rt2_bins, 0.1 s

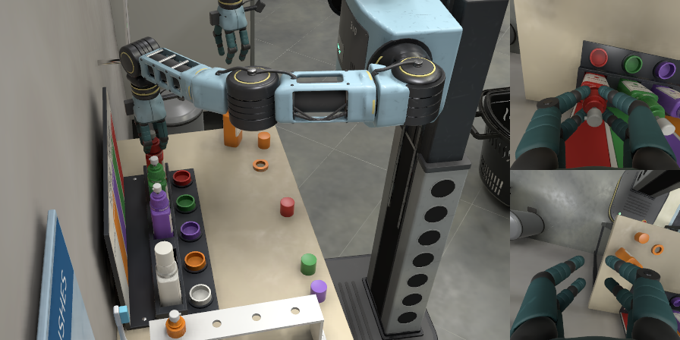R 337 -294 999, 0 0 -100, -32 95 0, 28, tips 19 -22 131, 19 22 131, -19 22 131, -19 -22 131. L 544 -31 936, 0 1 -100, -23 97 1, 10, tips 19 12 131, 19 -14 131, -19 -15 131, -19 14 131. Base. Camera 460 1059 1789, -10 -75 -66, -99 13 0

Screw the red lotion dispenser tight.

0 128 128 128 128 128 128 192 128 128 128 128 128 128 128 128 128 128 128 128 128 128 128 127 128 87 242 128 127 127 128 129 127 128 131 127 128 124 127 128 128 128
